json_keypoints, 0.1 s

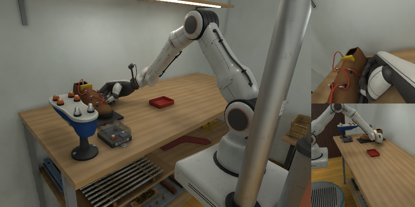R 719 239 34, -15 82 -55, 99 15 -5, 0, tips 25 54 154, 27 76 156, 9 62 102, -14 57 91, -30 56 82. Base. Camera -253 597 445, 75 -55 -37, -58 -82 4
{"arm": {"points": [737.3, 140.0, 99.9, 709.3, 237.5, 35.0, 729.1, 240.5, 34.0], "thumb": [25.3, 54.5, 154.1], "index": [26.8, 76.1, 156.4], "middle": [9.0, 61.5, 101.6], "ring": [-14.1, 57.1, 91.1], "little": [-30.1, 56.1, 82.1]}, "base": [0.0, 0.0, 0.000]}

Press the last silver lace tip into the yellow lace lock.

{"arm": {"points": [737.3, 138.7, 101.2, 709.6, 236.3, 36.3, 729.4, 239.3, 35.4], "thumb": [25.1, 57.6, 152.9], "index": [27.0, 72.7, 155.2], "middle": [9.0, 61.5, 97.4], "ring": [-14.1, 57.1, 87.2], "little": [-29.1, 57.0, 78.3]}}
